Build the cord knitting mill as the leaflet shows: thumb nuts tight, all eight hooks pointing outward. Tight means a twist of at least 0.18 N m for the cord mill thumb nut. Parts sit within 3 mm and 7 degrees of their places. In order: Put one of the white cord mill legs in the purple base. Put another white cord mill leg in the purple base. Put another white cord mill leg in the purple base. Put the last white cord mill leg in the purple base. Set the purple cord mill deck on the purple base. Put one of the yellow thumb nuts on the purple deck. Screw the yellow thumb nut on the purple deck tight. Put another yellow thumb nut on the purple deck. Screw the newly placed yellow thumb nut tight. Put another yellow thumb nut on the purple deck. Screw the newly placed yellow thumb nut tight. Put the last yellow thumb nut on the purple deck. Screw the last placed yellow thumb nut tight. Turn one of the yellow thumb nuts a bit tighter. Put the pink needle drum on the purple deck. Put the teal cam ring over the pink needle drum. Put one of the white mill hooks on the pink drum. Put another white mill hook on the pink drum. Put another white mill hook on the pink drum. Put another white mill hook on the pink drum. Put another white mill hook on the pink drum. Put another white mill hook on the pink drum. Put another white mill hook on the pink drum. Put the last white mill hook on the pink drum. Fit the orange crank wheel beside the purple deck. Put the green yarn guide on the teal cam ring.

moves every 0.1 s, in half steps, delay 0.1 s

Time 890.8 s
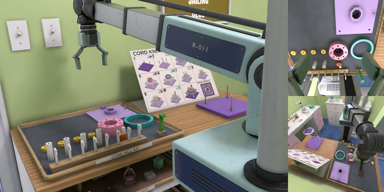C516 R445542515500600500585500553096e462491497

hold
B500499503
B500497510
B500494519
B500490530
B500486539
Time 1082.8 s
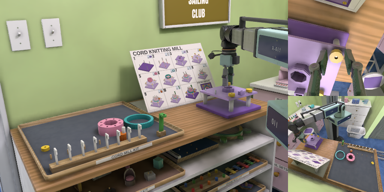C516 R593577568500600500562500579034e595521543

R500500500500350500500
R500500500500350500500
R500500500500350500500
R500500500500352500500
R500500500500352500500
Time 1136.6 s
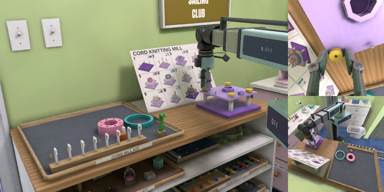C516 R563574551500600500516500401037e570517527

R549442529500438500500
R566468539500416500500
R577492545500400500500
R584500548500394500500
R584504550500392500500
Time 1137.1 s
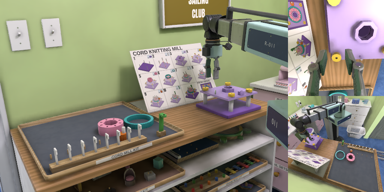C516 R573565556500600500556500417037e578511532

R584504550500392498500
R577512545500400498500
R566520539500414498500
R546532526500440500500
R527538516502464500500
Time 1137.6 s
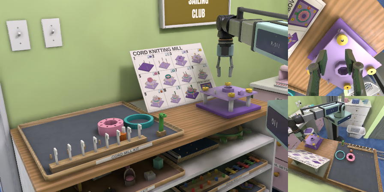C516 R590567567500600500598500480037e593513543

R511530506
hold
hold
hold
hold
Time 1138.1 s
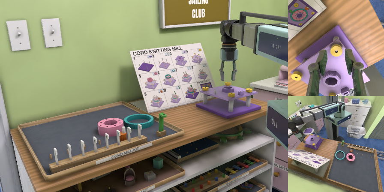C516 R592572568500600501600500491037e595516543

R502512500
R502524500498500500500
R502532500
R500530500
R500520500
hold
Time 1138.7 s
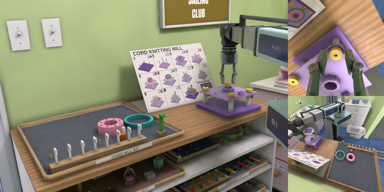C516 R593576568500600500600500491037e595520543

R500504500
hold
hold
R500500500500500500463
hold
hold
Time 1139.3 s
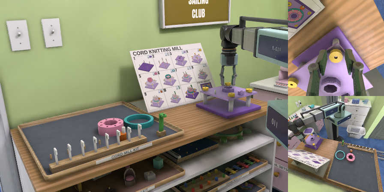C516 R593577568500600500600500491036e595521543

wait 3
R500502500
R500508500
R500510500500518500500
R500510500500550500500
R500510500500580500500
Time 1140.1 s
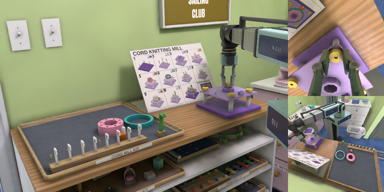C516 R593577568500600500600500490026e595521543

R500508500500594500500
R500508500500592500500
R500506500500586500500
R500504500500582500500
R500504500500576500500
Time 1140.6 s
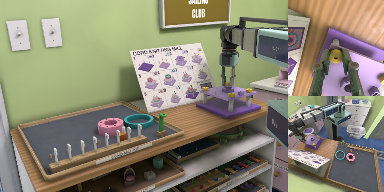C516 R593578568500600500578500438024e595522543

R500504500500570500500
R500504500500564500500
R500504500500556500500
R500504500500550500500
R500504500500538500500
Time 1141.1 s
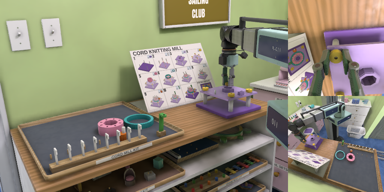C516 R593578568500600500542500409025e595522543

hold
R500504500500514500500
hold
hold
hold
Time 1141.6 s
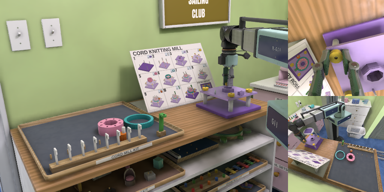C516 R593578568500600500527500404025e595522543

R500500500500502500512
R500496500
hold
R500496500
hold
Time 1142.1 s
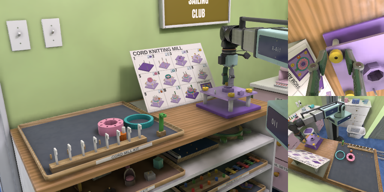C516 R593577568500600500526500403037e595521543

R500496500
R500478500
R498454500
R493424497
R484406490500496500500
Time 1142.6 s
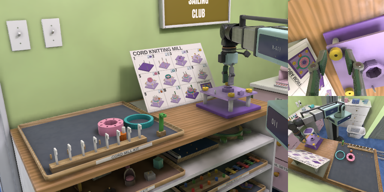C516 R593574568500600500526500403037e595519543

R458424474500488500500
R429456454500480500500
R395490433500472500500
R375510419500468500500
R364520413500466500500
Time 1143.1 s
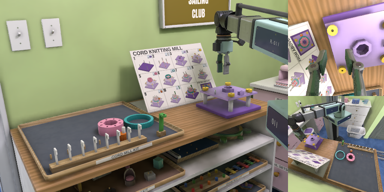C516 R583562562500600500534500406037e586508537

R359524410498464500500
R359524410498464500500
R359524410498464500500
R359524410500464502500
R359524410500464502500
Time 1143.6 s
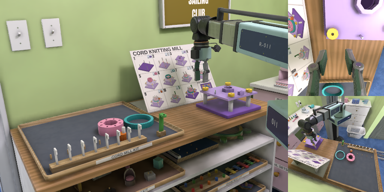C516 R551566542501600500559499419037e557513517

R359524410500464502500
R359524410498464502500
R359524410498464502500
R361524409498464502500
R359522410500462500500
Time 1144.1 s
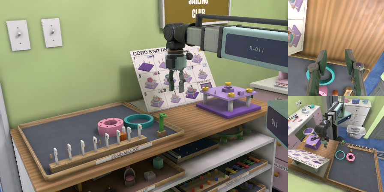C516 R525571525501600500576500435037e538516504

R359524410500462500500
R359524410500464500500
R360524412498464502500
R362522413498464502500
R368522416498466502500
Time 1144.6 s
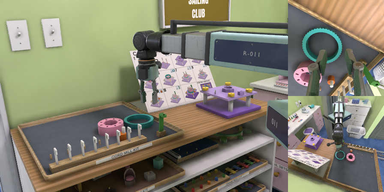C516 R496576506501600501590499457037e514520489

R384524424498470502500
R404528437498476502500
R433532457498482500500
R458534474
R480526487500494500500
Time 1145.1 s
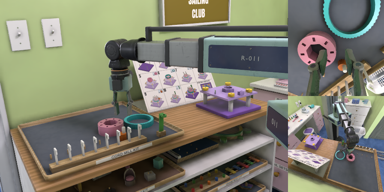C516 R473581492500600500597500476037e494525478

hold
hold
hold
R500516500
R500532500
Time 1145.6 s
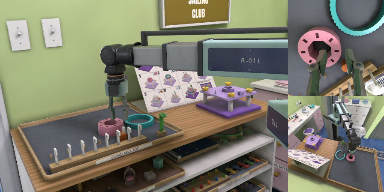C516 R470585490500600500598500479037e491528477

R502542500
R500540500
R500528500
R500514500
R500504500500500502500
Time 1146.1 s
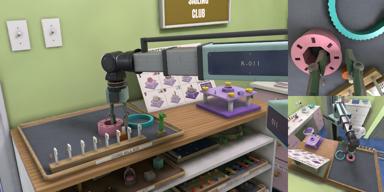C516 R470592490500600500598500479037e491534477

hold
hold
hold
R500500500500500500463
hold
hold
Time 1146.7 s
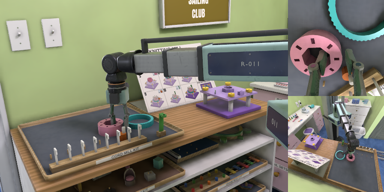C516 R470592490500600500598500479037e492534477

hold
hold
hold
R500490500
R500470500
R507442503
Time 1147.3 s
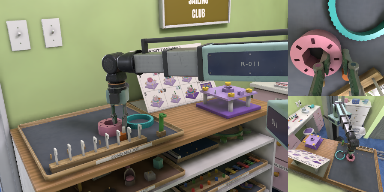C516 R470591490500600500598500479023e492532477

R517416508
R545412518500502500500
R575428531
R608452545
R629468554
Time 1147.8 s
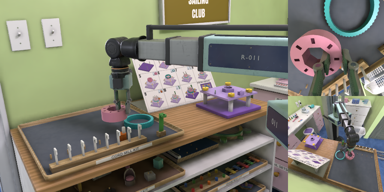C516 R478576493500600500598500478023e501520480

R642472558500502500500
R647472561
R648474561
R647474561
R647474561500502498500
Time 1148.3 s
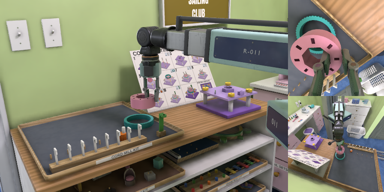C516 R508571506499600499597501477023e528515489

R647474561
R649476563
R648474561502502500500
R648474561
R647474561502502500500
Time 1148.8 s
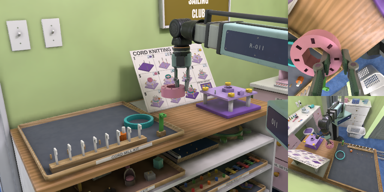C516 R535566517499600499597500476023e549512496

R647474563502502498500
R647474563
R647474563500502498500
R649474563
R643476562500502498500
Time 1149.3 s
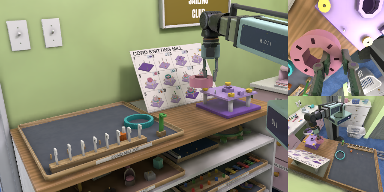C516 R565561529499600500597501475023e573508506

R636480557
R614500548502502498500
R586532538
R554556524
R526560514
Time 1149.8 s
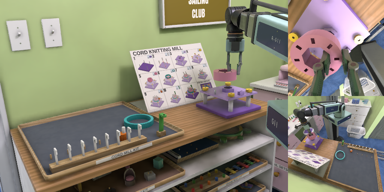C516 R592559540500600500597500474023e594506516

R511544504
R502524502
hold
hold
hold
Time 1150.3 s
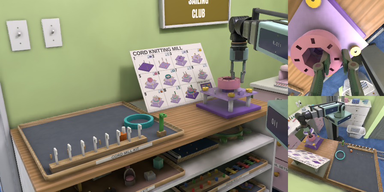C516 R595568542500600500596500474023e597514517

hold
R500500500500502502500
R498504500
R498508500
R498510500
R498512500
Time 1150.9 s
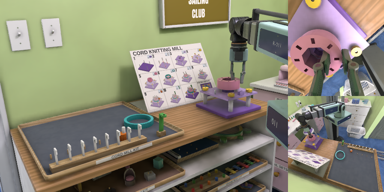C516 R595569542500600500596500473023e597514517

R500512500
R500512500
R500512500
R500512500
R500512500
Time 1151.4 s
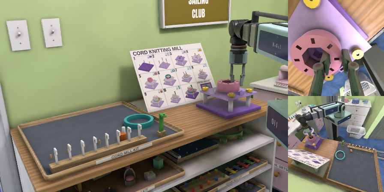C516 R595571542500600500596500473023e597516517

R500510500
hold
hold
hold
R500502500500500500513
hold
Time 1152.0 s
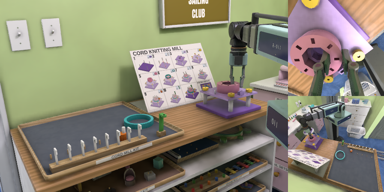C516 R595573542500600500596500473023e597518517

hold
R500500500
R500496500
R500480500
R500458500
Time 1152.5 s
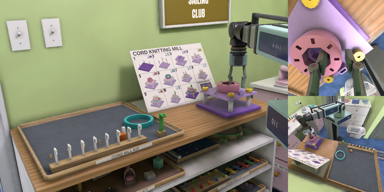C516 R595573542500600500596500473036e597518517

R500428500
R495408497
R474414490500502500500
R448436477500504500500
R414476464500506500500
